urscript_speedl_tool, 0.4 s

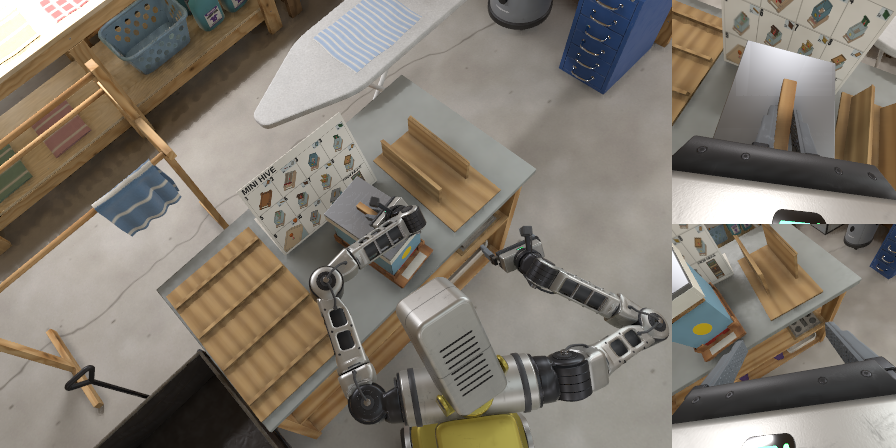R 239 1470 607, -28 65 71, 93 0 37, 110. L -128 1453 713, -56 69 46, 64 1 77, 20. Base. Camera 2486, -15 89 42, 99 16 0

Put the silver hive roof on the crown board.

speedl(in_tool([0.000, 0.000, 0.000, 0.00, 0.00, 0.00]), a=5) # right
rq_move(0) # right
speedl(in_tool([-0.032, 0.002, 0.031, 0.00, 0.00, 0.00]), a=5) # left
rq_move(255) # left
set_base([0.000, 0.000, 0.000])
